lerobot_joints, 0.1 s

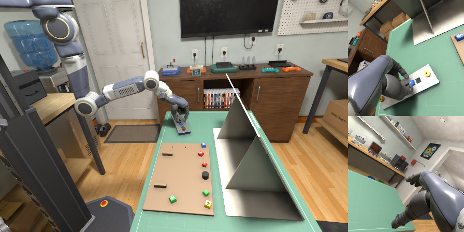R joints 59 96 -135 128 -23 -74 127, 485 -237 250, 64 -5 -77, 76 -5 64, 96, tips 15 -12 123, 21 106 124, 4 106 125, -13 107 122, -28 104 102. L joints 46 4 -18 98 -7 -66 13, 432 410 45, 0 0 -100, -77 -64 0, 7, tips 15 -31 124, 15 -63 126, 6 -43 71, -10 -41 64, -21 -39 58. Torso joints 689. Base. Camera 734 -234 471, -40 77 -49, 90 43 -7
{"right_j1.pos": 59.4, "right_j2.pos": 96.2, "right_j3.pos": -135.3, "right_j4.pos": 127.9, "right_j5.pos": -22.8, "right_j6.pos": -73.8, "right_j7.pos": 126.9, "right_grip.pos": 100, "right_thumb_x.pos": 15.0, "right_thumb_y.pos": -12.1, "right_thumb_z.pos": 123.0, "right_index_x.pos": 21.1, "right_index_y.pos": 105.7, "right_index_z.pos": 124.2, "right_middle_x.pos": 4.0, "right_middle_y.pos": 106.4, "right_middle_z.pos": 125.3, "right_ring_x.pos": -12.5, "right_ring_y.pos": 106.7, "right_ring_z.pos": 121.6, "right_little_x.pos": -28.1, "right_little_y.pos": 104.4, "right_little_z.pos": 102.2, "left_j1.pos": 45.7, "left_j2.pos": 4.1, "left_j3.pos": -18.0, "left_j4.pos": 98.5, "left_j5.pos": -6.7, "left_j6.pos": -66.2, "left_j7.pos": 12.9, "left_grip.pos": 8, "left_thumb_x.pos": 15.2, "left_thumb_y.pos": -30.8, "left_thumb_z.pos": 124.3, "left_index_x.pos": 15.3, "left_index_y.pos": -63.4, "left_index_z.pos": 125.8, "left_middle_x.pos": 6.1, "left_middle_y.pos": -42.8, "left_middle_z.pos": 70.9, "left_ring_x.pos": -10.0, "left_ring_y.pos": -40.5, "left_ring_z.pos": 63.7, "left_little_x.pos": -21.4, "left_little_y.pos": -38.6, "left_little_z.pos": 58.0, "t1.pos": 689.5, "forward.pos": 0.0, "left.pos": 0.0, "turn_left.pos": 0.0}

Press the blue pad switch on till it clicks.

{"right_j1.pos": 59.4, "right_j2.pos": 96.2, "right_j3.pos": -135.3, "right_j4.pos": 127.9, "right_j5.pos": -22.8, "right_j6.pos": -73.8, "right_j7.pos": 126.9, "right_grip.pos": 100, "right_thumb_x.pos": 14.9, "right_thumb_y.pos": -12.0, "right_thumb_z.pos": 123.1, "right_index_x.pos": 21.1, "right_index_y.pos": 105.6, "right_index_z.pos": 124.3, "right_middle_x.pos": 3.9, "right_middle_y.pos": 106.3, "right_middle_z.pos": 125.3, "right_ring_x.pos": -12.6, "right_ring_y.pos": 106.7, "right_ring_z.pos": 121.6, "right_little_x.pos": -28.2, "right_little_y.pos": 104.3, "right_little_z.pos": 102.2, "left_j1.pos": 45.7, "left_j2.pos": 4.0, "left_j3.pos": -18.0, "left_j4.pos": 98.3, "left_j5.pos": -6.8, "left_j6.pos": -65.9, "left_j7.pos": 12.9, "left_grip.pos": 1, "left_thumb_x.pos": 14.5, "left_thumb_y.pos": -34.2, "left_thumb_z.pos": 124.3, "left_index_x.pos": 16.3, "left_index_y.pos": -57.3, "left_index_z.pos": 125.8, "left_middle_x.pos": 6.2, "left_middle_y.pos": -43.2, "left_middle_z.pos": 74.2, "left_ring_x.pos": -10.1, "left_ring_y.pos": -39.9, "left_ring_z.pos": 66.6, "left_little_x.pos": -21.1, "left_little_y.pos": -39.2, "left_little_z.pos": 59.6, "t1.pos": 689.5, "forward.pos": 0.0, "left.pos": -0.1, "turn_left.pos": 0.0}
